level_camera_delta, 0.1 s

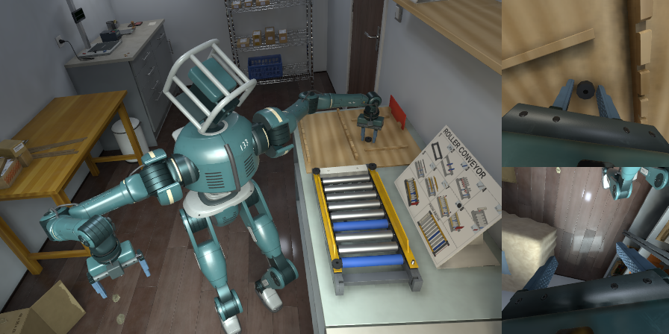R -438 770 541, 0 100 0, 87 0 49, 110. L 460 947 1372, 0 100 0, -86 0 51, 42. Base. Camera 972, -7 61 79, 99 12 0

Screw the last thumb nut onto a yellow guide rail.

R500500500 L500500500500500500501 B500500500
